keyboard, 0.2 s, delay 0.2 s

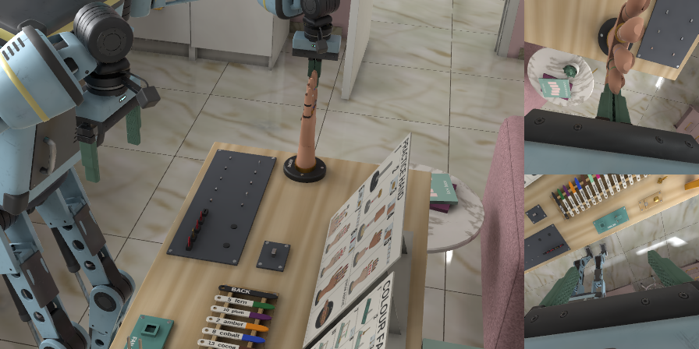R -212 670 1036, 0 100 0, -40 0 -92, 110. L 157 884 1725, 0 100 0, -98 0 18, 1. Base. Camera 1100, 2 56 83, 100 -3 0

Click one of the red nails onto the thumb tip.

L> z17
